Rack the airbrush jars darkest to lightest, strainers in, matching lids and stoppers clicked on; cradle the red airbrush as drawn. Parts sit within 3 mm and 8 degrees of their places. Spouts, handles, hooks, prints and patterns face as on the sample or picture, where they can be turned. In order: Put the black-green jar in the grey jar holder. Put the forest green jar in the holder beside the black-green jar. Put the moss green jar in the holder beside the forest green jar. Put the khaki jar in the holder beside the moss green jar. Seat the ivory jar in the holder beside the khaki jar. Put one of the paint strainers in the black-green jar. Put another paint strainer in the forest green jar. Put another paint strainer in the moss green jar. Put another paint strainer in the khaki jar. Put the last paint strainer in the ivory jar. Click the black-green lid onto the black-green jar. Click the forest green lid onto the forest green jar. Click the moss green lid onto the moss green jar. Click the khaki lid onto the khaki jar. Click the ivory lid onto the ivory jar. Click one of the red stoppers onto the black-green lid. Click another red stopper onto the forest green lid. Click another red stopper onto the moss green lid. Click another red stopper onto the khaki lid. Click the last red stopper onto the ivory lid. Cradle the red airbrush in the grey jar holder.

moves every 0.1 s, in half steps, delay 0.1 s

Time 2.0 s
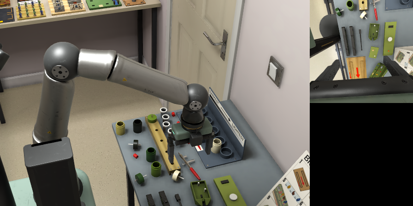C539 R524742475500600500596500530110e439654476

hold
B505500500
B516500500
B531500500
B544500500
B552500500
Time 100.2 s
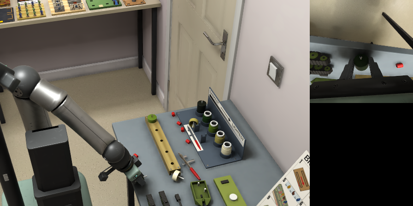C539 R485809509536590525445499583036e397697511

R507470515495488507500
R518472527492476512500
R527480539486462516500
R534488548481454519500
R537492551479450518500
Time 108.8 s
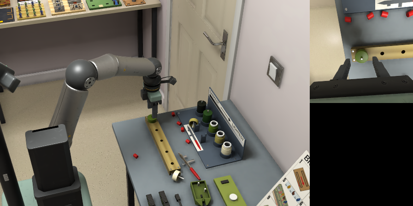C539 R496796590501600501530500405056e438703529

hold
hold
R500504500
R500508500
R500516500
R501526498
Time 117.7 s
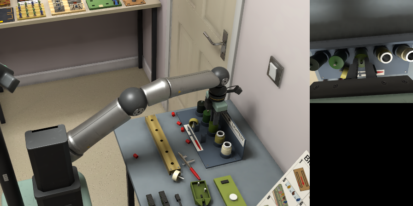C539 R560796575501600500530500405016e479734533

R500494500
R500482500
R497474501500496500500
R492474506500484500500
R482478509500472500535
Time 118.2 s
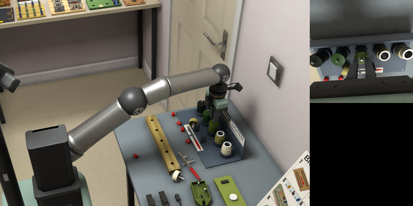C539 R559792576500600500533500405016e479734534

R472488514500460500500
R466500518500450500500
R466506520500446500500
R466506520500446500500e488484485
R466506520500448500500
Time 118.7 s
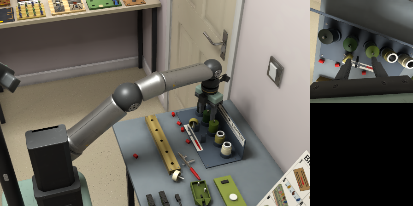C539 R551791580500600500570500428051e475729532

R466506518500448500500
R464506519500448500500
R468510519500450500500
R475518512500460500500
R482528509499474502500
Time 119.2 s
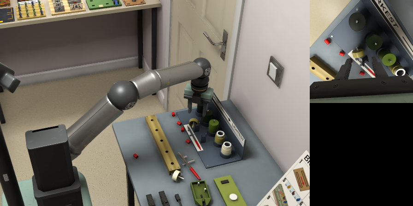C539 R542793585500600500595500470051e471724530

R492528506499488502500
R497524503500496500500
R500514500
hold
hold
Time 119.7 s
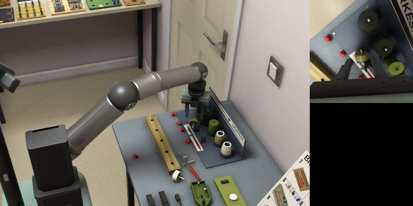C539 R540799586500600500598500478051e472725529

hold
R500506500
R500512500
R500522500
R500530500
R500532500500502500500
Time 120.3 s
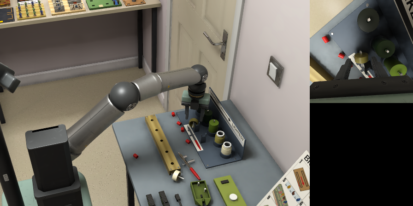C539 R540802586500600500598500478051e472725529

R501530498e511508493
R499524497
R500516500
R499506502
R500502500
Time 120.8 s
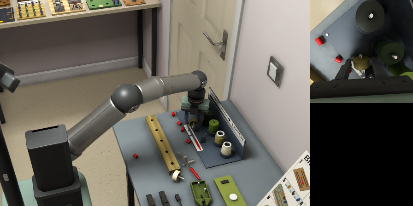C539 R540808586500600500597500477051e474727528

R500500500500500500486
hold
hold
hold
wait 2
R500490500
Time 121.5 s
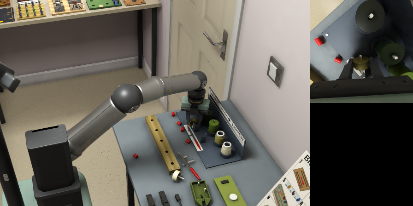C539 R540809586500600500597500477038e474727529

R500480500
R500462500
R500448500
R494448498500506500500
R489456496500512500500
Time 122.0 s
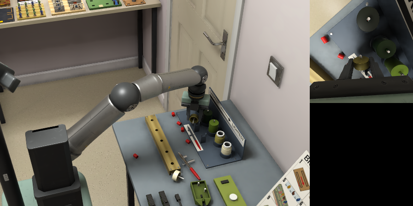C539 R540801586500600500597500477038e472725529

R481474493500520500500
R475492493500530500500
R467510491500540500500
R460526488500548500500
R456534487500552500500e471476492
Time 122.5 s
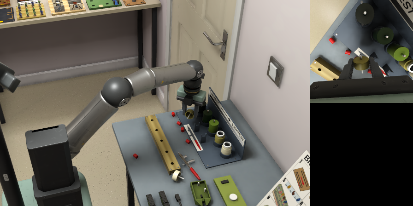C539 R534796584500600500589500455038e466719528

R456538487499552502500
R457540485499550502500
R462540489500544500500
R477534492500528500500
R491530497500512500500
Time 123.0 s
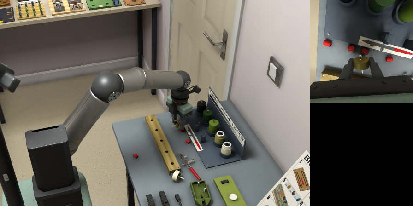C539 R522806581500600500558500419038e458713527

R496518499
hold
R500500500500500500500
hold
R500500500500500500513
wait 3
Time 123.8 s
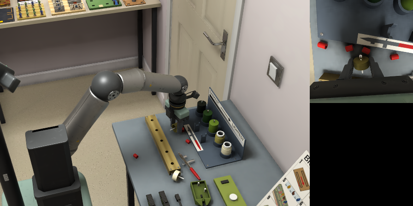C539 R521810580500600500553500415038e458713528

hold
hold
R500498500
R500488500
R500478500499500502500
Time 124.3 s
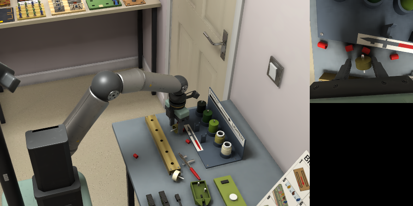C539 R521810580500600500554500416051e458713528

R500468500495500509500
R500462500490500518504
R500470500481500531500
R501482498472500543500
R500488500471500547500e579582546
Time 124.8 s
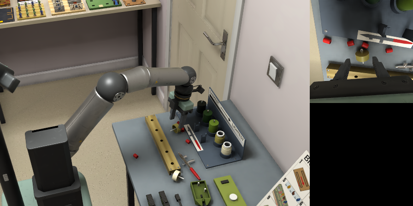C539 R521801580482598489553500416055e462716531

R498488499472500545500e572588548
R499492497477500536500
R500496500483500524500
R500496500492500512500
hold
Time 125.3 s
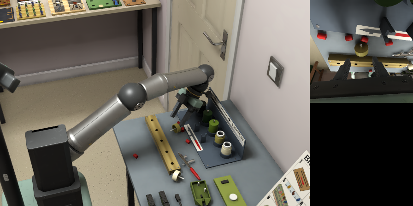C539 R521799580452583470553500415055e478736542

hold
hold
R501510498500498500500
R501518496
R501526496500498500500
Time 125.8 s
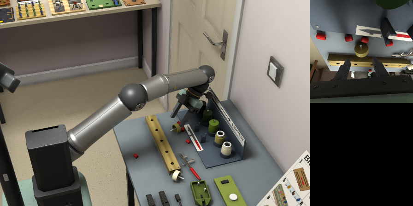C539 R521800580452582469554500416055e479737543

R501530498
R502532501
R500530500
R500522500
R500514500
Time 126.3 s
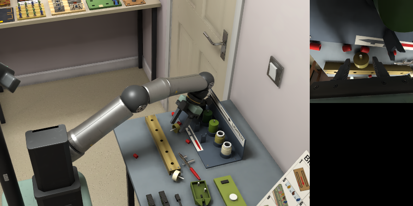C539 R521808579452582469555500416055e480739543

hold
R500502500
R500500500500500500477
hold
hold
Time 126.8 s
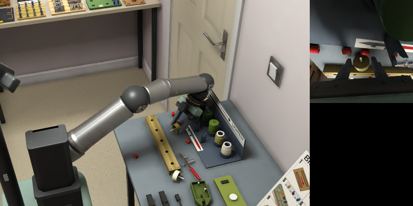C539 R521809579452582469555500416038e480740543

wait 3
R500500500500500500496
Re490494516
Re484492528
Re483492530
Re484494528
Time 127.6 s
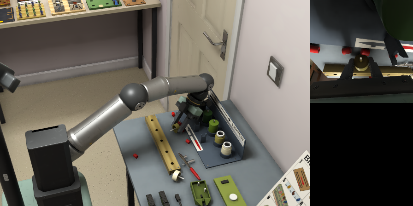C539 R521809579452582469555500416035e478739546

Re484494528
R500498500e484496528
R500490500e487496519
R500478500
R503464497501500496500
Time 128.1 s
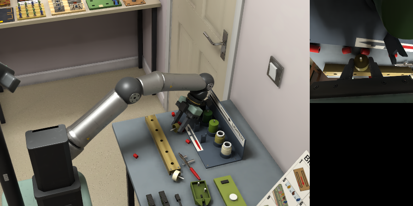C539 R521808579452582469555500416035e474737553

R510452497505500493500
R518450491510498484500
R528460486515498476500
R540474482522498467500
R551486480529498459500
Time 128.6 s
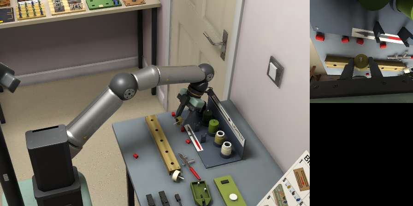C539 R525797577463589475555500417035e469729549

R555490477531498454500
R557488477532498452500
R558488478534496450500
R558488478534496450500
R559486476534498450500
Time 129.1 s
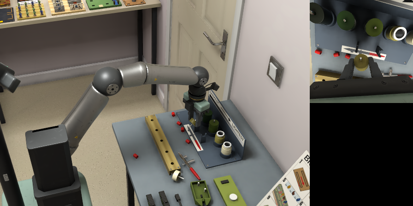C539 R540793571504600503557500418035e457714535

R559484476536498451500
R558482478535496453500e480480436
R557482477535496453500e491490427
R552484478532498456500e500498428
R543484481528498463500e512506424
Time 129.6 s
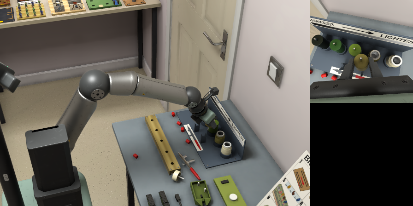C539 R557789565546582535560500420035e449707519

R538490483524498468500e522516412
R529502485519500475500e527528410
R518512489512500485500
R508508496505500493500
hold
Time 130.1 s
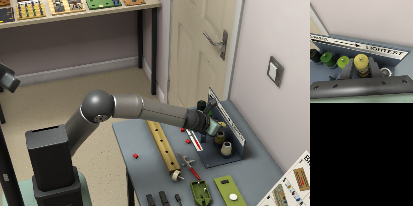C539 R565788561565558549560500420035e455712498

R499500502
hold
hold
Re501500503
Re499496510
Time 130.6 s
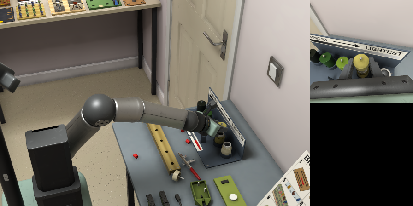C539 R566788561565558549560500420038e455713497

Re496494518
Re496492524
Re495490528
R500500500e494490530
Re493492532
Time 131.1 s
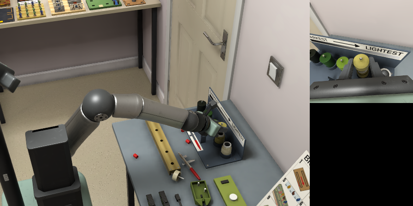C539 R566788561565558549560500420038e454711501

Re494492536
Re493492538
Re493494538
R500502500501500498500e497496528
R500506500
